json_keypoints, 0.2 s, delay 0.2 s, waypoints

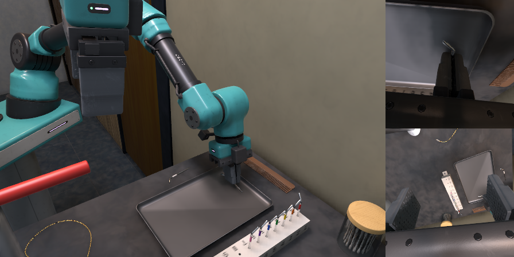R 753 -216 400, -9 -10 -99, -79 62 1, 94. L 817 116 31, 20 -15 -97, 57 82 -1, 2. Camera 992 -433 530, -40 75 -53, 88 47 0
{"right": {"points": [763.1, -203.4, 518.8, 797.3, -250.8, 399.6, 707.9, -180.8, 400.2]}, "left": {"points": [792.7, 133.4, 146.7, 823.5, 124.8, 30.5, 810.8, 106.4, 30.7]}}

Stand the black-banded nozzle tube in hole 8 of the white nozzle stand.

{"right": {"points": [762.8, -203.3, 518.6, 796.9, -251.0, 399.5, 708.3, -179.9, 399.8]}, "left": {"points": [817.1, 130.8, 180.9, 840.7, 99.9, 66.9, 838.6, 80.8, 73.5]}}
